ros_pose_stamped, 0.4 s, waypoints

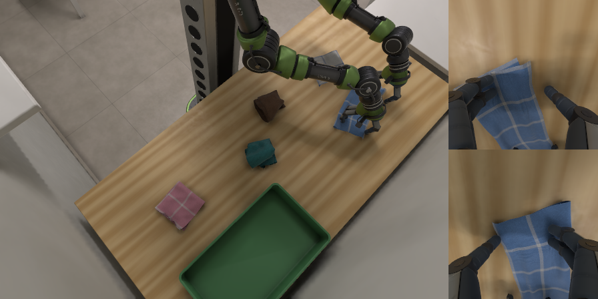R 581 -2 799, 4 1 -100, -100 -4 -4, 77, tips 0 -46 146, 12 48 146, -12 48 146. L 581 179 798, 4 -1 -100, 96 -27 4, 79, tips 0 44 146, 12 -55 144, -12 -50 145. Base. Camera 454 -661 1750, -20 26 -94, 78 63 1
right_pose: {position: {x: 0.5807, y: -0.0018, z: 0.7987}, orientation: {x: -0.719, y: 0.694, z: -0.012, w: 0.017}}
right_gripper: {position: 0.0770}
right_thumb: {thumb_x: 0.0000, thumb_y: -0.0461, thumb_z: 0.1458}
right_index: {index_x: 0.0115, index_y: 0.0480, index_z: 0.1459}
right_middle: {middle_x: -0.0115, middle_y: 0.0480, middle_z: 0.1460}
left_pose: {position: {x: 0.5811, y: 0.1789, z: 0.7976}, orientation: {x: 0.796, y: 0.605, z: 0.012, w: 0.015}}
left_gripper: {position: 0.0791}
left_thumb: {thumb_x: 0.0000, thumb_y: 0.0437, thumb_z: 0.1455}
left_index: {index_x: 0.0115, index_y: -0.0547, index_z: 0.1438}
left_middle: {middle_x: -0.0115, middle_y: -0.0503, middle_z: 0.1449}
base: {forward: 0.0000, left: 0.0000, turn_left: 0.000}

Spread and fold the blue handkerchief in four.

right_pose: {position: {x: 0.5873, y: -0.0024, z: 0.7975}, orientation: {x: -0.720, y: 0.694, z: -0.011, w: 0.012}}
right_gripper: {position: 0.0796}
right_thumb: {thumb_x: 0.0000, thumb_y: -0.0469, thumb_z: 0.1458}
right_index: {index_x: 0.0115, index_y: 0.0503, index_z: 0.1466}
right_middle: {middle_x: -0.0115, middle_y: 0.0500, middle_z: 0.1467}
left_pose: {position: {x: 0.5866, y: 0.1770, z: 0.7958}, orientation: {x: 0.796, y: 0.606, z: 0.009, w: 0.011}}
left_gripper: {position: 0.0704}
left_thumb: {thumb_x: 0.0000, thumb_y: 0.0437, thumb_z: 0.1454}
left_index: {index_x: 0.0115, index_y: -0.0390, index_z: 0.1465}
left_middle: {middle_x: -0.0115, middle_y: -0.0467, middle_z: 0.1462}
base: {forward: -0.0001, left: 0.0001, turn_left: 0.000}
